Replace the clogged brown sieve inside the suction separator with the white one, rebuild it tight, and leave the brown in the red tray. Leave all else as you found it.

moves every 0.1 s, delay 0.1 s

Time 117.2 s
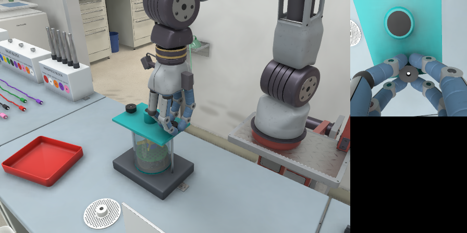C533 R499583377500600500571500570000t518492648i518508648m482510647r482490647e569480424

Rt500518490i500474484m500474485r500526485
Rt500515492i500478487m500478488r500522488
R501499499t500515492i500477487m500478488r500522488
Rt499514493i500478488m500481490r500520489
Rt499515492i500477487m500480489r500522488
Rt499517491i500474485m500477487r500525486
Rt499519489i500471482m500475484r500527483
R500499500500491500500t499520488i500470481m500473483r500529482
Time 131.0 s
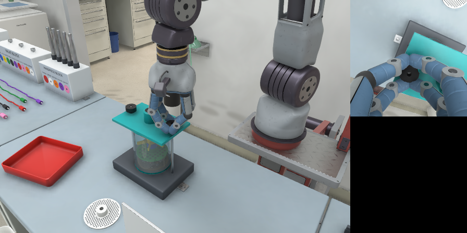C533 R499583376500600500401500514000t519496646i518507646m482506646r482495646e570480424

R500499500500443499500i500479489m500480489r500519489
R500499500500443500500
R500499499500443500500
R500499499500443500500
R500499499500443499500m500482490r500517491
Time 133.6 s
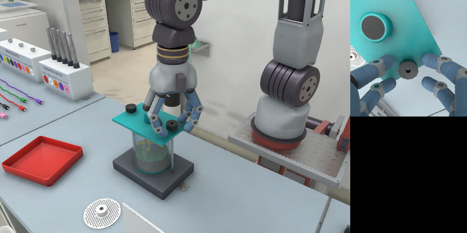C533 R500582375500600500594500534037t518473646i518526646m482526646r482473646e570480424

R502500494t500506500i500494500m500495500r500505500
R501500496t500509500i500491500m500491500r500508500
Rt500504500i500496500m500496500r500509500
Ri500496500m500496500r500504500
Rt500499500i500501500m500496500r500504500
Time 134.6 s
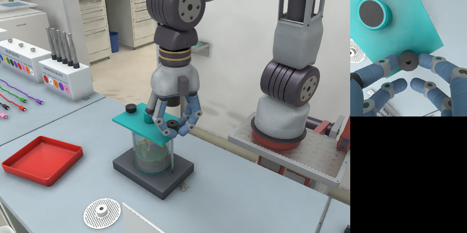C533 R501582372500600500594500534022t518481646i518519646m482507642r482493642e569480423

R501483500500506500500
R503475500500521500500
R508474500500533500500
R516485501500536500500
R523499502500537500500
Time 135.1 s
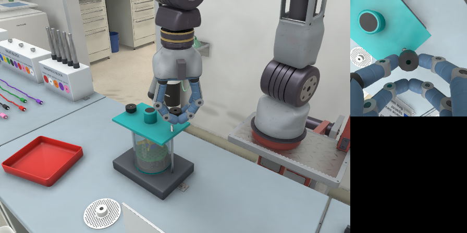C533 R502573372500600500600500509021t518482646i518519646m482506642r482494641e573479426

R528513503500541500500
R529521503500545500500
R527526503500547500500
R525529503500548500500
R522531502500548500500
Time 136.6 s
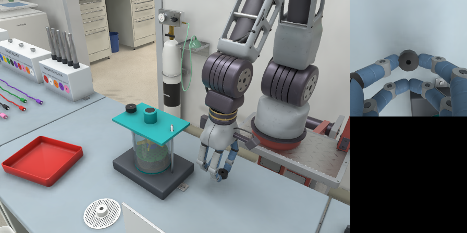C533 R526617375500600500429500430021t518482646i518519646m482506642r482494641e568481417

R500512500t500509497i500487496m500495498r500505498
R500504500t500502500i500498500m500499500r500501500
R500501500t500499500i500501500m500501500r500499500
hold
Rt500499499i500500499m500501499r500499499
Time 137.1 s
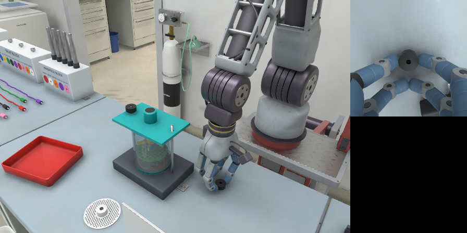C533 R526623375500600500418500442024t518480647i518521647m482507642r482493642e563483412

R500500500i500500499m500501500r500499500
Rt500496499i500503499m500504500r500496500
Rt500492500i500508500m500513503r500487503
Rt500494501i500507501m500516504r500485504
Rt500497501i500503501m500514504r500487504
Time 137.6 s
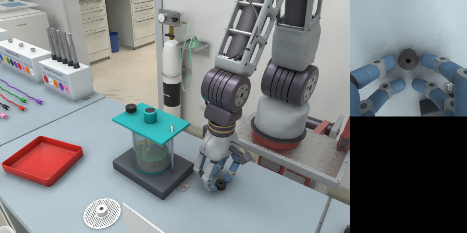C533 R526623375500600500418500442036t518474646i518525646m482515644r482485643e563483412

Rt500500501r500492502
Rm500505501r500495501
hold
hold
R500493500t500503500i500497500m500497500r500502500
R500484500500503500500t500506500i500495500m500495500r500504500
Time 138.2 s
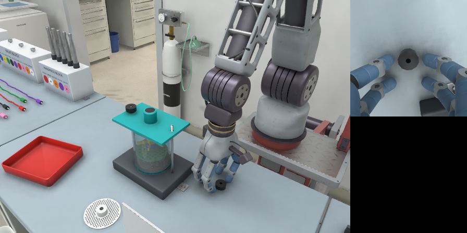C533 R526623375500600500418500442038t518473647i518527647m482526647r482474646e563483413

R500471500500517500500i500495500m500495500r500504500
R499460500501533500500t500504500i500495500m500496500r500504500
R500452500501544500500t500503499i500496499m500496499r500504499
R499449500500548500500t500509497i500488496m500487496r500512497
R498448501500549500500t500501500i500499500m500499500r500501500
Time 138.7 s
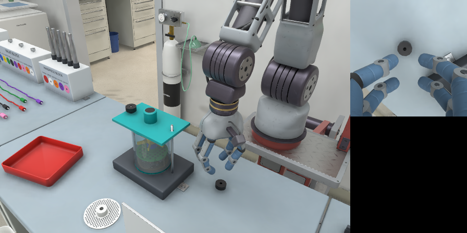C533 R526607375500600500402500479025t518480647i518521646m482520646r482479646e574479423

R495449502500549500500t500498501i500502501
R489452504500549500500m500506502
R481455507500549500500r500498501
R471463512501549500500
R463472516501549500500
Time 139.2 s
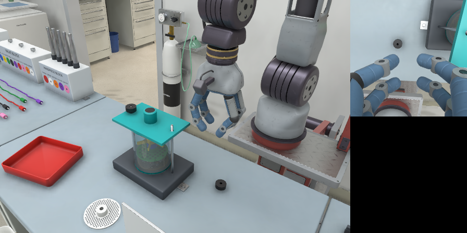C533 R522581377500600499422501563023t518480647i518519646m482519646r482480646e585478434

R457483518501549500500
R454490519500549501500
R453496520500549501500
R453499521501548501500
R452501520501548500500
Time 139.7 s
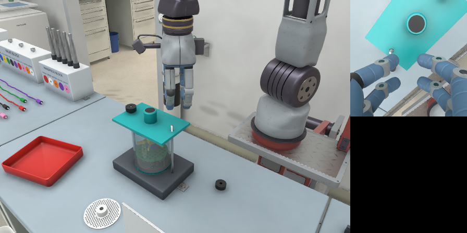C533 R500571386500600499500501600024t518480647i518520646m482520646r482480646e577479430

R453501520500548501500
R457504518500545501500
R464508515501540501500
R476518510501532500500
R489525505500524501500t500502500i500499500m500499500r500501500
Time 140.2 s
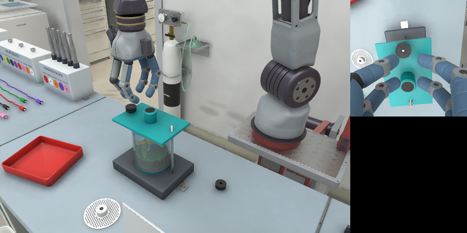C533 R477573396501600500574500568024t518480647i518520646m482520646r482480646e560482426

R497525502500513501500t500505500i500496500m500495500r500505500
R499518500t500505500
R500510500t500505500i500496500m500495500r500505500
Rt500505500i500496500m500495500r500505500
Rt500505500i500496500m500495500r500505500
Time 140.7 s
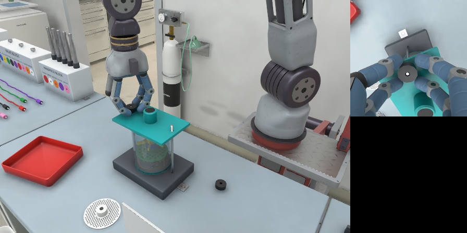C533 R474583397500600500587500549015t518485647i518516646m482515646r482484646e555483425

Rt500505500i500496500m500495500r500505500
Rt500501500i500496500m500495500r500505500
Ri500496500m500495500r500500499
R500500500500496500500i500496500m500495500r500499499
R500500499500477500500i500496500
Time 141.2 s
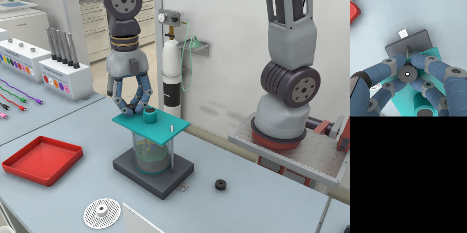C533 R474583397500600500587500550006t519489647i518510646m482509647r482488647e555483425

R499500498500456500500i500495500m500500499
R499500498500445499500t500505498i500495498m500494497r500505498
R500500499500443499500t500513494i500483491m500483491r500517493
R500500499500442500500t500520490i500473483m500473484r500527486
R500499499500442500500t500520489i500470481m500471482r500527484
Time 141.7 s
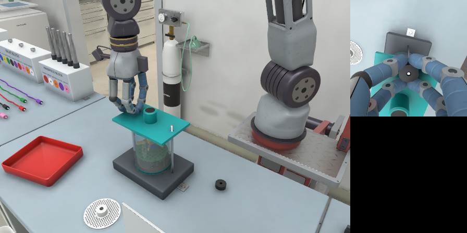C533 R473583397501600500531500595000t519493646i518507646m482504645r482491645e555483424

R500499499500442500500
R500499499500442500500i500470481r500525485
R500499499500442499500
R500499499500442499500
R500499499499442499500
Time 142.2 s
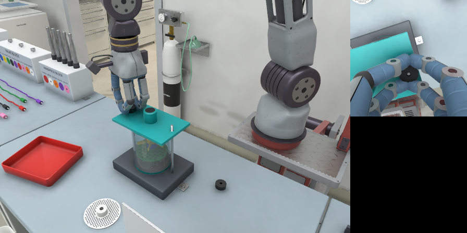C533 R473583397500600501433500575000t519496644i518507646m482501644r482495644e555483424

R501499499499442500500i500471482
R501499499500443500500m500473482
R501499499500443500500
R501499499500442499500t499514492
R501499499500442499500i500470481
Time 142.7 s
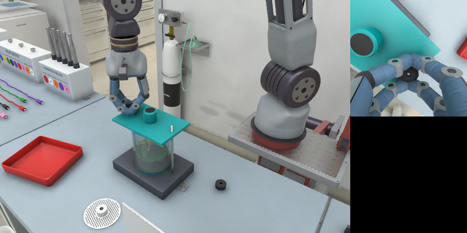C533 R473583397500600500402500480000t520499643i518506646m482501645r482495644e555483425

R501499499500442499500
R501499499500442499500
R501499499500442500500
R501499499500442500500
R501499499500442499500r500526485
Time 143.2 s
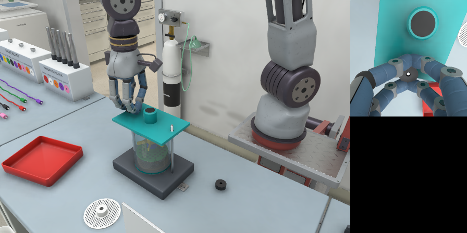C533 R473583397500600500468500405000t520500643i518506646m482501645r482494644e555483424

R501499499500442499500i500469480
R501499500500442500500t499514492m500473482
R501499500500443500500r500527484
R501500500500443499500
R501500500500442499500
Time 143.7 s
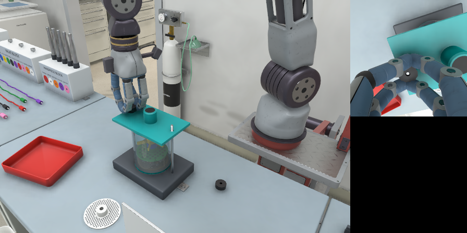C533 R473583397500600500566500425000t520500643i518506647m482500644r482493645e555483425

R500500500500442500500t499507495i500478486m500483489r500520489
R500499500500445500500t499495501i500495495m500501498r500505497
R500499500500462500500t499486503i500508499m500515502r500493501
Rt499485504i500511501m500516503r500492502
R500499499500516500500t499486504i500512502m500516503r500490503
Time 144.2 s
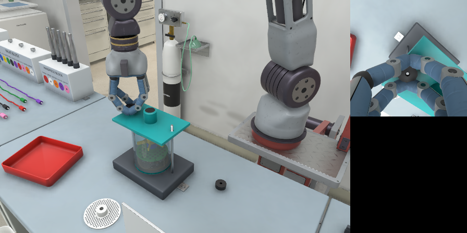C533 R474583397500600500600500509000t519495643i518506645m482502644r482493644e555483425

R500500499501543500500t499491502i500506501
R500500500501556500500t500498500i500502500m500502500r500498500
R500500500500557501500t500502499i500499500
R500500500500557501500
R500500500500558500500t500502500m500499500
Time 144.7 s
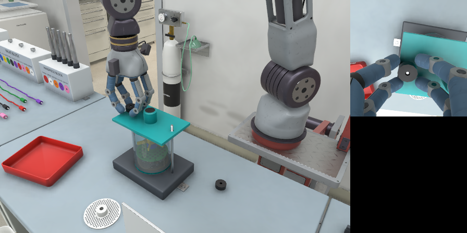C533 R473583397500600500583500444018t518482647i518516646m482517646r482484647e555483424

R500501500500558500500
R500500500500558501500
R500500500500558501500
R500500500500558500500
R500500500500557500500
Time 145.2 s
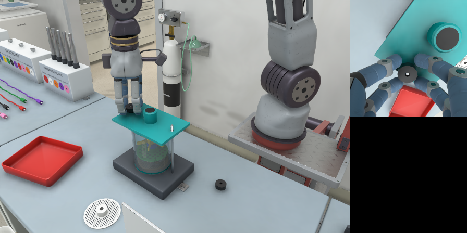C533 R474583396500600500493500400016t518484647i518516646m482516646r482484647e555483424

R500500500500557501500
R500500500500558501500
R500500500500558500500
R500500500500558500500
R500500500500558501500
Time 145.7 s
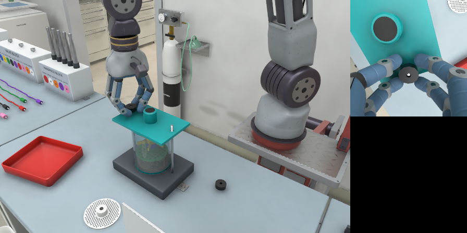C533 R474583396500600500410500456015t518484647i518515646m482516646r482484647e555483424

R500500500500557501500
R500500500500557501500
R500500500500558500500
R500500500500558500500
R500500500500558501500
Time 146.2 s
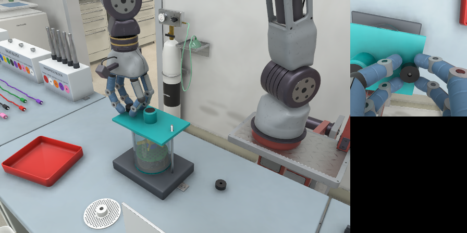C533 R474583396500600500417500555015t518484647i518515646m482516646r482484647e555483424

R500500500500558501500
R500500500500557501500
R500500500500557500500
R500500500500558500500
R500500500500558501500
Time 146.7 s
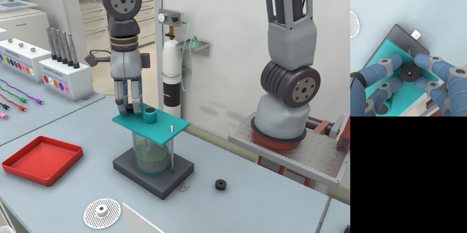C533 R474583396500600500505500600015t518484647i518515646m482516646r482484647e555483424

R500500500500558501500
R500500500500554501500t500502500i500499500m500499500r500502500
R500500500500538500500t500505500i500496500m500496500r500505500
R500500500500520500500
Rt500505500i500495500m500495500r500505500
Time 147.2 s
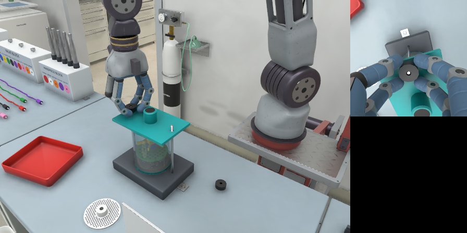C533 R474583397500600500584500555012t518486647i518514646m482515646r482486647e555483424

R500500500500502500500t500505500i500495500m500495500r500505500
Rt500503500i500501500m500495500r500505500
Rt500499500i500501500m500495500r500505500
R500500500500496500500m500495500r500504500
R500500500500476500500t500510496i500486495m500490495r500511495
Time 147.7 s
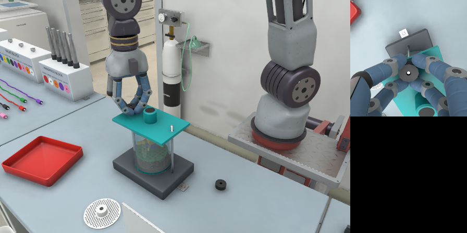C533 R473583397500600500587500549007t518490647i518513647m482508647r482493647e555483424

R500500500500455500500t500517492i500477489m500481489r500520488
R500500500500445499500t500515493i500479490r500519489
R500499500500443499500t500514493i500480490m500482490r500519489
R500499499500442500500t499513493i500479488m500479488r500522487
R501499499500442500500t499514492i500476486m500477486r500525484
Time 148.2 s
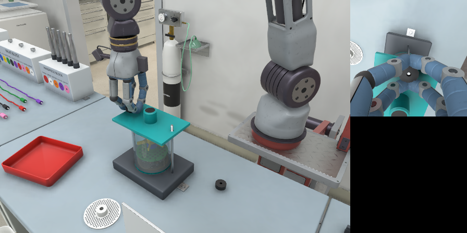C533 R473583397501600500532500595000t519498644i518505644m482503644r482497645e555483424

R501499499500442500500t499515491i500474484m500474484r500528482
R500499499500442499500
R500499500500442499500m500474483
R500499499500443500500t499515491i500473483
R500499499499443500500
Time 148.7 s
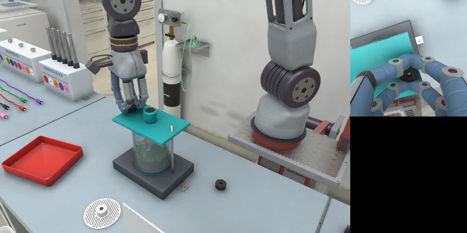C533 R473583397500600500434500575000t520500643i518505645m482503644r482497645e555483424

R500499499500442499500
R500499499500442499500
R500499499500442500500i500472483
R500499499500442500500
R501499499500442499500
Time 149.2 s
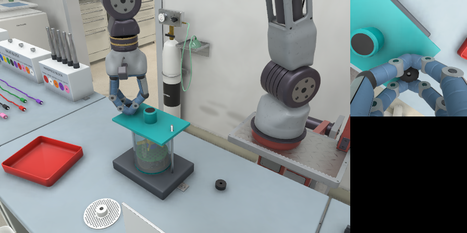C533 R473583397500600500402500481000t520500644i518505645m482503644r482496646e555483425

R501499499500442499500r500529481
R501499499500442499500
R501499499500442500500
R501499499500442500500
R501499499500442499500
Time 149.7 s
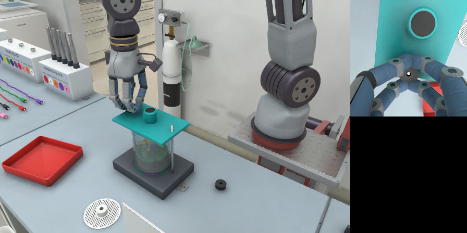C533 R473583397500600500468500405000t520499644i518506645m482502644r482496646e555483425

R501499499500442499500
R501499499500442499500
R501499499500443500500t499516490
R501499499500443500500
R501499500500442500500t499516491m500475484
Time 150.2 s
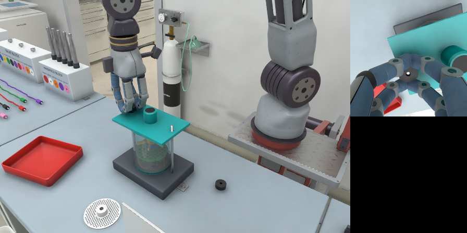C533 R473583397500600500566500425000t520499644i518505645m482502644r482495646e555483424

R501500500500442499500t499509494i500480488m500483490r500522486
R500500500500445499500t499496500i500497497m500500499r500504496
R500500499500462500500t499486503i500509501m500513503r500492500
R500499499t499485503i500512502m500514503r500491500
R500499499500516500500t498486503i500512502m500515503r500489501
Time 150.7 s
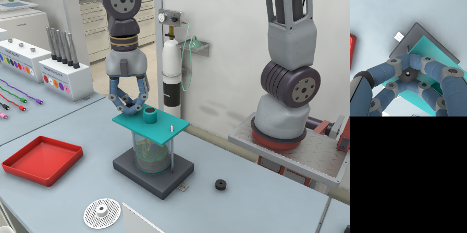C533 R474583397500600500600500508000t520495644i518506644m482503644r482494645e555483425

R500500500500542500500t499491502m500507502r500494501
R500501500500555500500t499498500i500502500m500502500
R500500500500558500500t500502500i500499500r500500501
R500500500500558500500
R500500500500557500500r500501500
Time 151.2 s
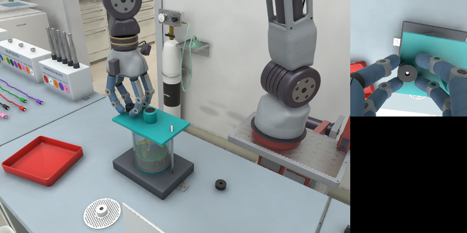C533 R474583396500600500583500444019t518482647i518517646m482516647r482484647e555483425

R500500500500557500500
R500500500500558500500
R500500500500558501500
R500500500500558501500
R500500500500558500500
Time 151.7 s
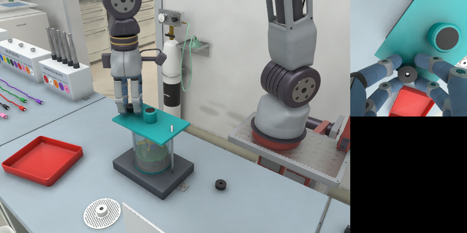C533 R474583396500600500494500400016t518484647i518516646m482516646r482484647e555483425

R500500500500558500500
R500500500500557500500
R500500500500557500500
R500500500500558500500
R500500500500558501500
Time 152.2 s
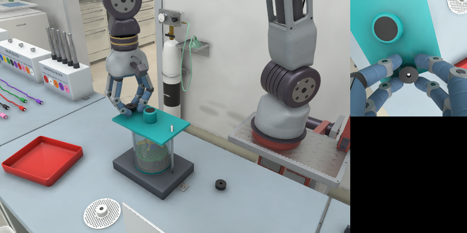C533 R474583396500600500411500455016t518484647i518516646m482516646r482484647e555483424

R500500500500558501500
R500500500500558500500
R500500500500558500500
R500500500500557501500
R500500500500557501500
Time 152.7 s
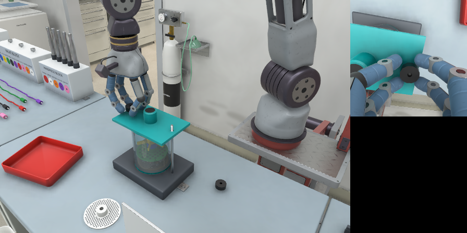C533 R473583396500600500417500555016t518484647i518516646m482516646r482484647e555483424

R500500500500558500500
R500500500500558500500
R500500500500558500500
R500500500500557501500
R500500500500557501500
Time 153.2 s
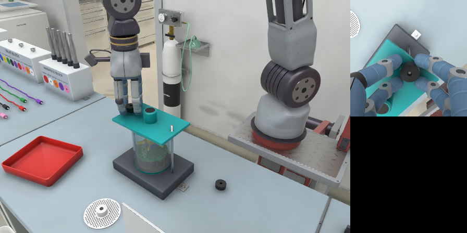C533 R474583396500600500506500600016t518484647i518516646m482516646r482484647e555483424

R500499500500558500500
R500500500500555500500t500503500i500499500m500499500r500502500
R500500500500538500500t500506500i500496500m500496500r500506500
R500500500500520500500
Rt500506499i500495500m500496500r500506499
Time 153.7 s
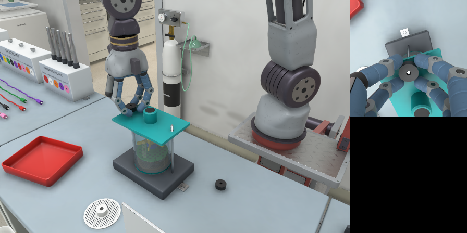C533 R474583396500600500584500555012t518487647i518515646m482515646r482486647e555483425

Rt500501499i500495500m500495500r500506499
Ri500499500r500506500
Ri500501500m500495500
R500500500500496500500m500495500
R500500500500477500500t500503499i500494498m500496498r500505498
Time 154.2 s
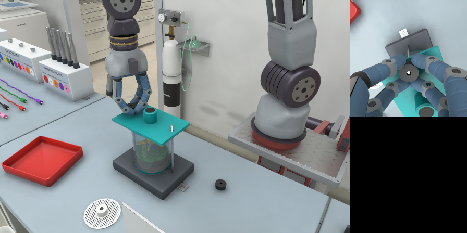C533 R473583397500600500587500549007t518489646i518512647m482509647r482494647e555483425

R500500500500456500500t500508497i500485494m500489494r500513493
R500500500500445500500t500510496i500483493m500486492r500517491
R501500500500443500500t500510495i500483492m500483491r500519490
R501499500500442500500t500511495i500482491m500480490r500522488
R500499499500442500500t500513494i500479489m500477488r500525486
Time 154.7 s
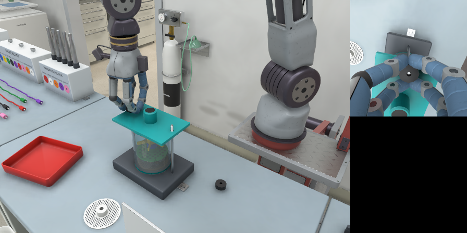C533 R473583397500600500532500595000t518494645i518506645m482506646r482495646e555483425

R500499499500442499500t500513493i500478487m500477487r500525484
R500499499500442499500t499515492i500475485m500474484r500528482
R500499499500442500500t499515492i500474484m500473483r500529481
R500499499500442500500t499514492
R500499499500442500500i500473483r500529480
